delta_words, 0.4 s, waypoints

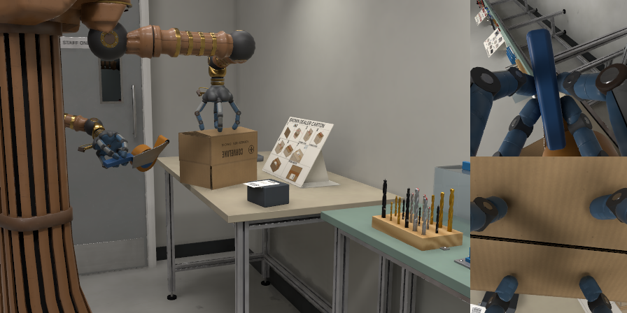R -75 218 2187, 1 100 0, 99 -1 13, 120, tips 0 -70 179, 70 0 179, 0 70 179, -70 0 179. L -474 337 2022, 56 40 -73, -62 78 -5, 25, tips 0 22 177, 22 -5 176, 0 -22 177, -22 5 177. Base. Camera 467, 0 16 99, 100 0 0

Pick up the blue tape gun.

R down 3 near 1 tipaway 0 close 2t500500501i500500500m500497501r500500500 L right 79 down 30 near 61 tipnear 6 cw 2 tipright 13 close 15t501483491i478519487m494525484r525481483 B500500500
